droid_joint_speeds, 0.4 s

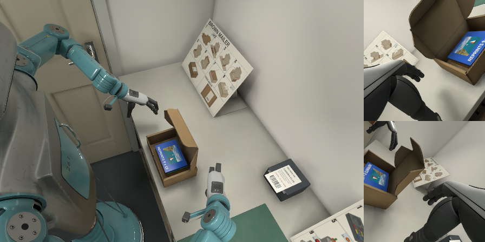R joints 43 50 -48 94 94 -41 -43, 521 -184 998, 22 29 -93, 48 80 36, 86, tips 15 -4 125, 21 97 126, 4 97 125. L joints 54 68 -80 134 24 -59 66, 394 226 972, 7 -2 -100, -97 24 -7, 96, tips 15 12 123, 21 -105 124, 4 -106 125. Torso joints 402. Base. Camera 281 -441 1781, 25 56 -79, 92 -38 2

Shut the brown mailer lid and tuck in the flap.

[-0.16, 0.00, 0.16, 0.02, 0.31, 0.07, -0.28, 0.30, 0.000, 0.026, 0.000, 0.000, -0.024, 0.000, 0.000, -0.029, 0.000, 0.36, 0.19, -0.43, -0.05, -0.20, 0.67, -0.04, 0.16, 0.002, -0.029, 0.004, 0.000, 0.040, 0.005, 0.000, 0.028, 0.000, 0.001, 0.000, 0.000, 0.000]
